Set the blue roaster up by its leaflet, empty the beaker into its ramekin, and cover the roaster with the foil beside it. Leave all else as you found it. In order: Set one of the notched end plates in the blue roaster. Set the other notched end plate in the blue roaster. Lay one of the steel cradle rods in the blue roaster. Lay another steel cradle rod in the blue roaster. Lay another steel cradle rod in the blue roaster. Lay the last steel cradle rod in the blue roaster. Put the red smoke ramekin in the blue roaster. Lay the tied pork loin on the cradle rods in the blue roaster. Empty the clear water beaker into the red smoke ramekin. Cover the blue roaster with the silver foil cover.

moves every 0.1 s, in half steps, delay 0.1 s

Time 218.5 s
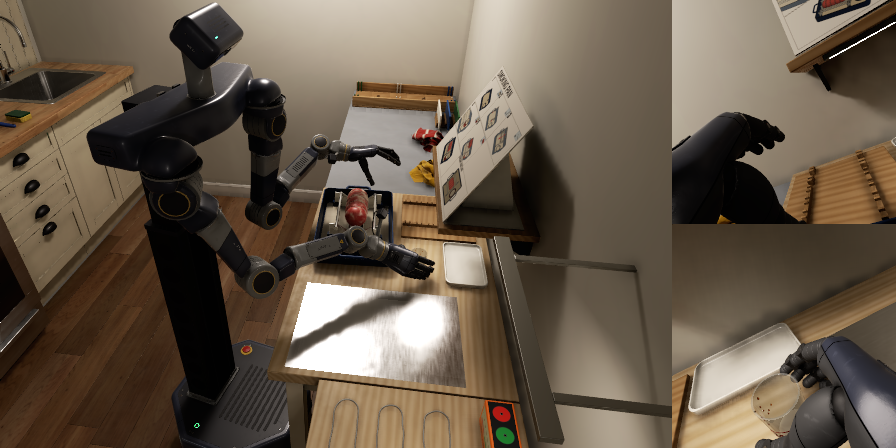C535 R563727532558556558571500429070t515504624i521589626m504589625r487590622l472591609e448700479 L540696609566573484425566491096t515509624i521397625m504396625r488396622l473398604e441709567

hold
hold
hold
hold
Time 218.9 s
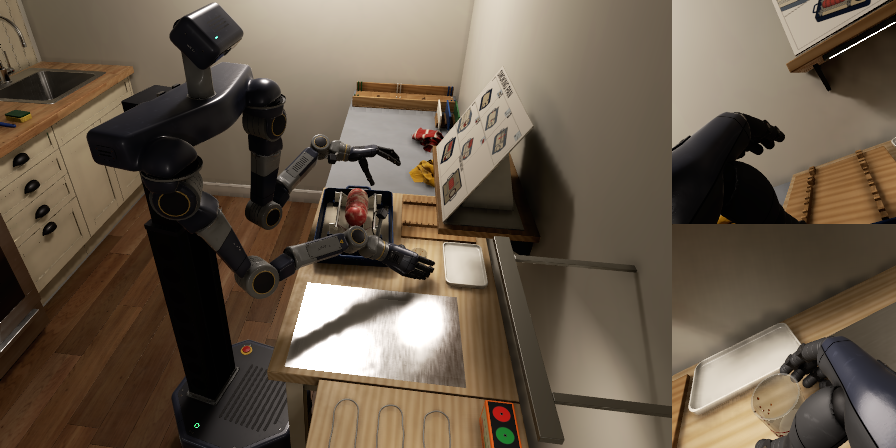C535 R563727532558556558571500429070t515504624i521589626m504589625r487590622l472591609e448700479 L540696609566573484425566491096t515509624i521397625m504396625r488396622l473398604e441709567

hold
hold
hold
hold
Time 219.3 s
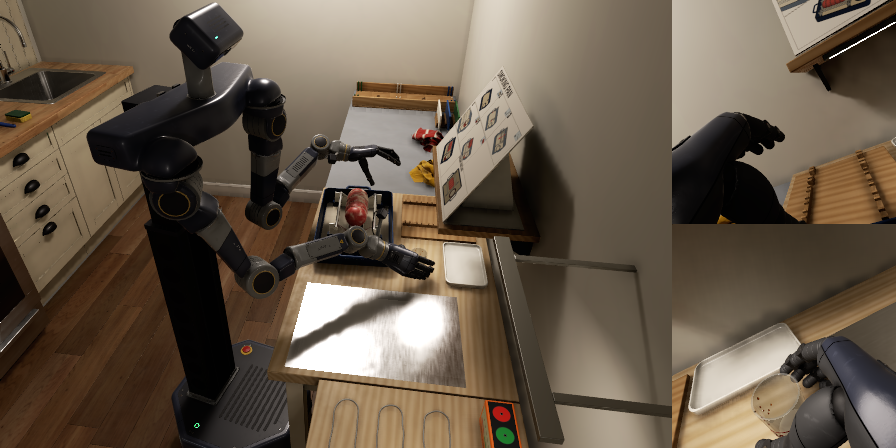C535 R563727532558556558571500429070t515504624i521589626m504589625r487590622l472591609e448700479 L540696609566573484425566491096t515509624i521397625m504396625r488396622l473398604e441709567

hold
hold
hold
hold
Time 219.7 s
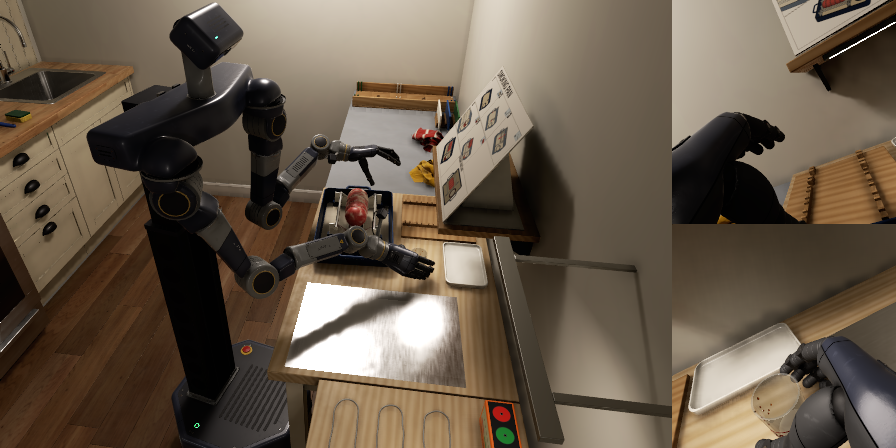C535 R563727532558556558571500429070t515504624i521589626m504589625r487590622l472591609e448700479 L540696609566573484425566491096t515509624i521397625m504396625r488396622l473398604e441709567

hold
hold
hold
hold
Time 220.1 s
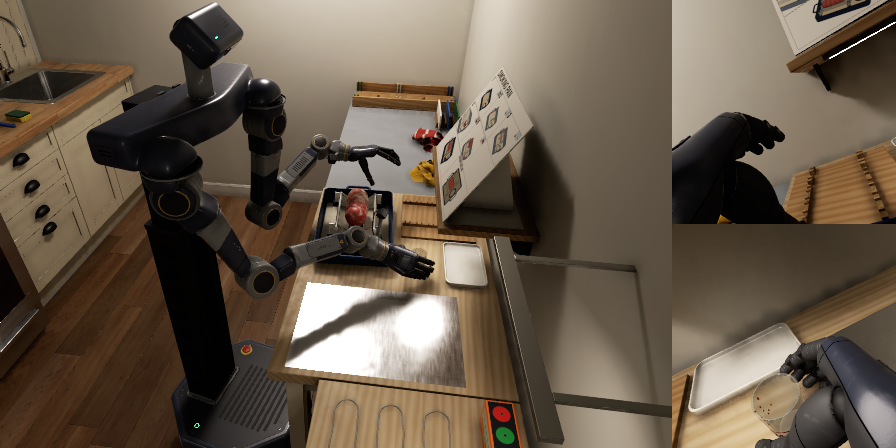C535 R563727532558556558571500429070t515504624i521589626m504589625r487590622l472591609e448700479 L540696609566573484425566491096t515509624i521397625m504396625r488396622l473398604e441709567

hold
hold
hold
hold
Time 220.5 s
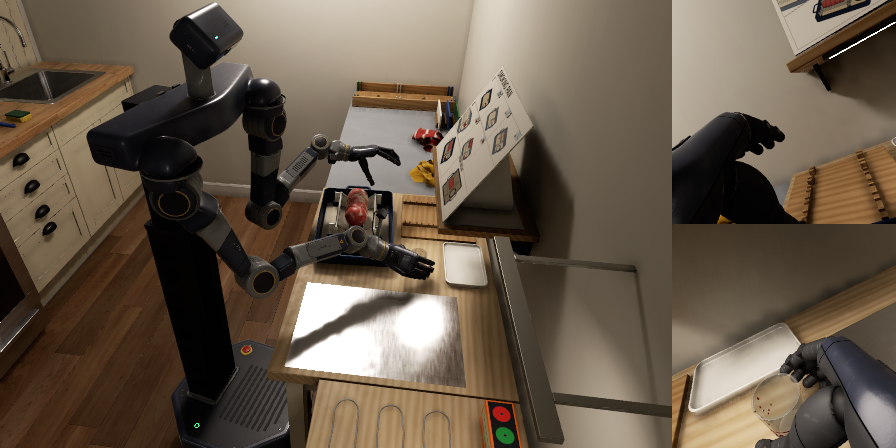C535 R563727532558556558571500429070t515504624i521589626m504589625r487590622l472591609e448700479 L540696609566573484425566491096t515509624i521397625m504396625r488396622l473398604e441709567

hold
hold
hold
hold
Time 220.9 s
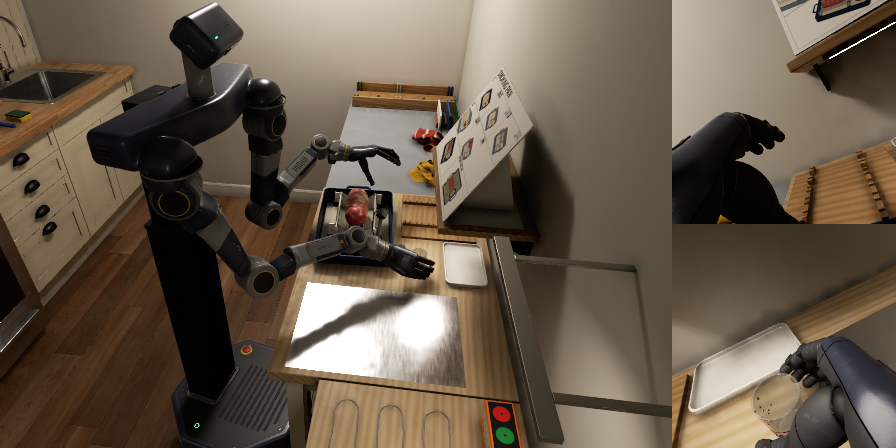C535 R563727532558556558571500429070t515504624i521589626m504589625r487590622l472591609e448700479 L540696609566573484425566491096t515509624i521397625m504396625r488396622l473398604e441709567

hold
hold
R481488482
R463476463498500499500
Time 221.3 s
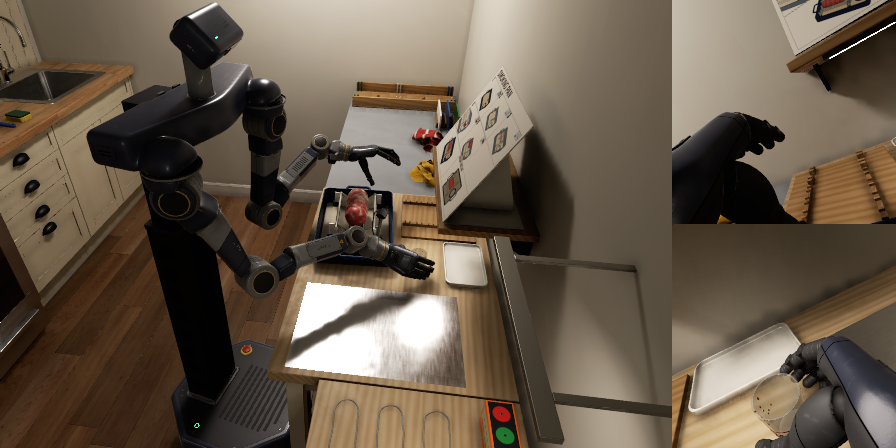C535 R563727532558556558571500429070t515504624i521589626m504589625r487590622l472591609e448700479 L540696610566573484425566491096t515509624i521397625m504396625r488396622l473398604e441709567

R451468443494500500500
R445462430487498500500
R444464421480498501500
R447468418474496501500
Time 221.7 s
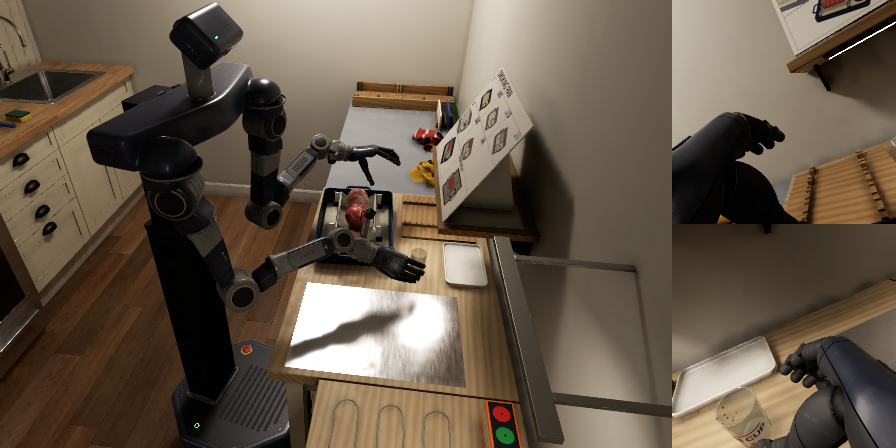C535 R552720518558560555571495430070t515504624i521589626m504589625r487590622l472591609e437705473 L540696609566573484425566491096t515509624i521397625m504396625r488396622l473398604e441709567

R450468417470496501500
R450470415470496501500
R450470417470496501500
R446470420470498501500
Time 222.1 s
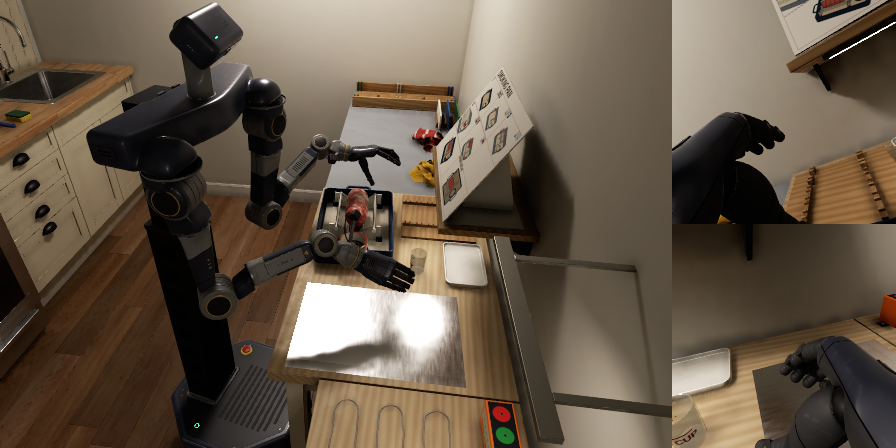C535 R541714499556572542573481435070t515504624i521589626m504589625r487590622l472591609e424709470 L540696609566573484425566491096t515509624i521397625m504396625r488396622l473398604e441709567

R442470421470498501500
R441470423470496501500
R441470425468496501500
R441472425468496501500
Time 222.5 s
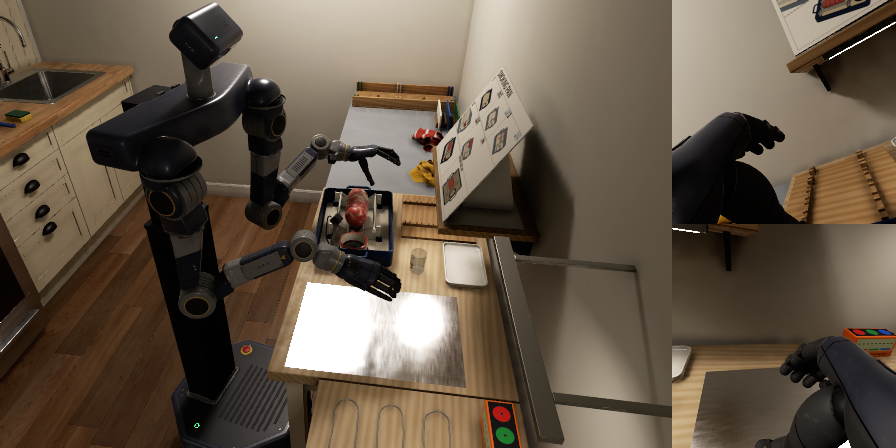C535 R529707481555580525575467442070t515504624i521589626m504589625r487590622l472591609e412710472 L540696609566573484425566491096t515509624i521397625m504396625r488396622l473398604e441709567

R441474423470496501500
R441474423471498502500
R439476422471498502500
R439480422473496503500
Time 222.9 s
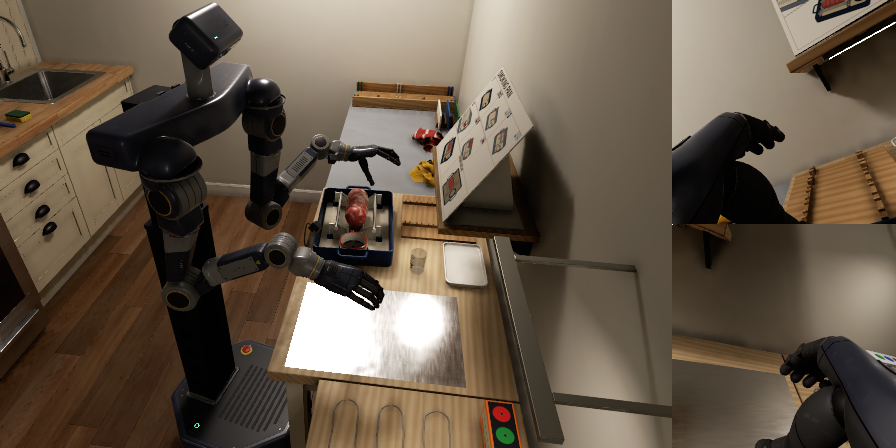C535 R516702463553584507576456453070t515504624i521589626m504589625r487590622l472591609e401709478 L540696609566573484425566491096t515509624i521397625m504396625r488396622l473398604e441709567

R439480422474496501500
R440482426476498502500
R450486439480498501500
R465490457485498501500
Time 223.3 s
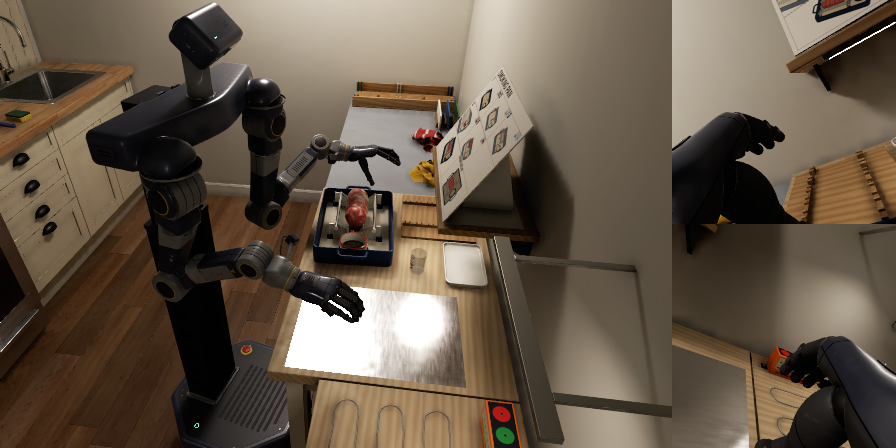C535 R503698446553585493578449464070t515504624i521589626m504589625r487590622l472591609e395708485 L540696609566573484425566491096t515509624i521397625m504396625r488396622l473398604e441709567

R481494478491500501500
hold
hold
hold
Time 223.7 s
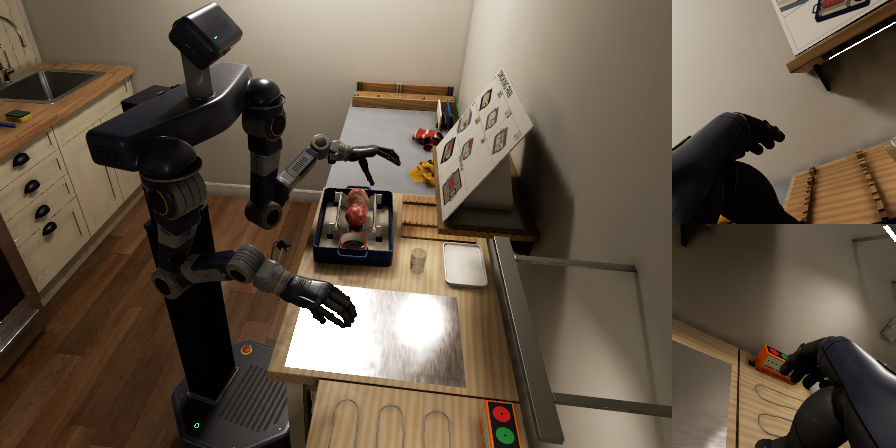C535 R500697442552585488578447467070t515504624i521589626m504589625r487590622l472591609e394707487 L540696609566573484425566491096t515509624i521397625m504396625r488396622l473398604e441709567

hold
hold
hold
hold
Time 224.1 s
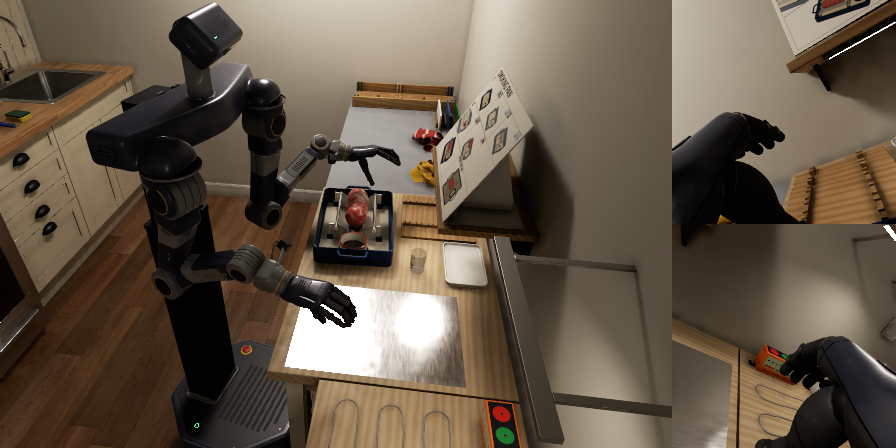C535 R500697442552585489578447467070t515504624i521589626m504589625r487590622l472591609e394707486 L540696609566573484425566491096t515509624i521397625m504396625r488396622l473398604e441709567

hold
Rt500498500i499503500m500494498r500498500
Rt500493500i497509500m501474488r500482495l501491502
Rt500488500i496513499m501461470r502457476l504466497
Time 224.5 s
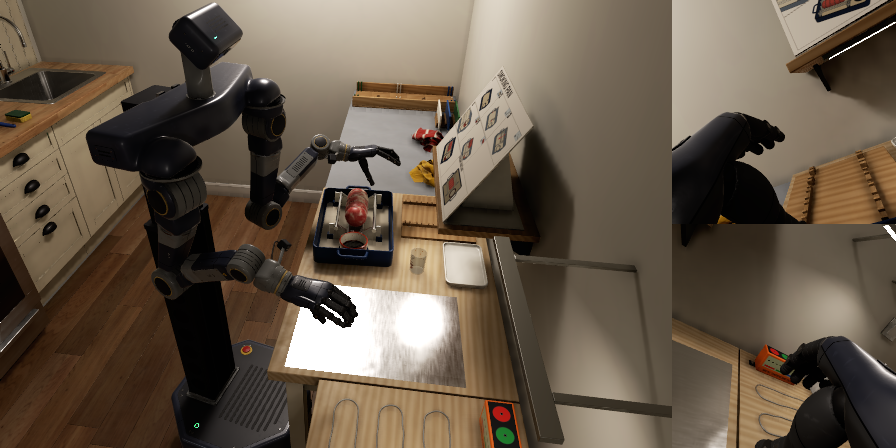C535 R500697442552585489578447467070t515503624i520591626m504584624r487588622l472591609e394707486 L540696609566573484425566491096t515509624i521397625m504396625r488396622l473398604e441709567

Rt500487499i496512498m502466458r502457457l507449474
Rr500474457l505462454
Rm501495481r500492473l501486461
Rm501499492r501499491l500501480
